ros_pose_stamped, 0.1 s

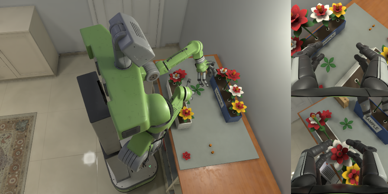R 435 45 248, 47 41 -78, 65 -76 0, 33, tips 18 -25 146, 18 24 146, -18 29 147, -18 -29 146. L 616 62 272, 31 -54 -78, -87 -50 0, 85, tips 18 51 147, 18 -51 147, -18 -51 147, -18 51 147. Base. Camera -101 -500 1314, 22 48 -85, 92 -39 2
right_pose: {position: {x: 0.4351, y: 0.0453, z: 0.2479}, orientation: {x: -0.885, y: -0.327, z: -0.310, w: 0.116}}
right_gripper: {position: 0.0331}
right_thumb: {thumb_x: 0.0184, thumb_y: -0.0251, thumb_z: 0.1458}
right_index: {index_x: 0.0184, index_y: 0.0240, index_z: 0.1456}
right_middle: {middle_x: -0.0184, middle_y: 0.0286, middle_z: 0.1467}
right_ring: {ring_x: -0.0184, ring_y: -0.0286, ring_z: 0.1465}
left_pose: {position: {x: 0.6161, y: 0.0621, z: 0.2718}, orientation: {x: 0.817, y: -0.474, z: 0.284, w: 0.166}}
left_gripper: {position: 0.0853}
left_thumb: {thumb_x: 0.0183, thumb_y: 0.0505, thumb_z: 0.1470}
left_index: {index_x: 0.0184, index_y: -0.0508, index_z: 0.1467}
left_middle: {middle_x: -0.0184, middle_y: -0.0511, middle_z: 0.1471}
left_ring: {ring_x: -0.0184, ring_y: 0.0513, ring_z: 0.1469}
base: {forward: 0.0000, left: 0.0000, turn_left: 0.000}

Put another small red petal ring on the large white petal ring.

right_pose: {position: {x: 0.4350, y: 0.0454, z: 0.2436}, orientation: {x: -0.885, y: -0.327, z: -0.310, w: 0.116}}
right_gripper: {position: 0.0334}
right_index: {index_x: 0.0184, index_y: 0.0238, index_z: 0.1458}
right_middle: {middle_x: -0.0184, middle_y: 0.0257, middle_z: 0.1456}
right_ring: {ring_x: -0.0184, ring_y: -0.0252, ring_z: 0.1459}
left_pose: {position: {x: 0.6160, y: 0.0621, z: 0.2719}, orientation: {x: 0.817, y: -0.474, z: 0.283, w: 0.166}}
left_gripper: {position: 0.0855}
left_thumb: {thumb_x: 0.0183, thumb_y: 0.0507, thumb_z: 0.1470}
left_index: {index_x: 0.0184, index_y: -0.0506, index_z: 0.1465}
left_middle: {middle_x: -0.0184, middle_y: -0.0508, middle_z: 0.1472}
left_ring: {ring_x: -0.0184, ring_y: 0.0520, ring_z: 0.1468}
base: {forward: 0.0000, left: 0.0001, turn_left: 0.000}
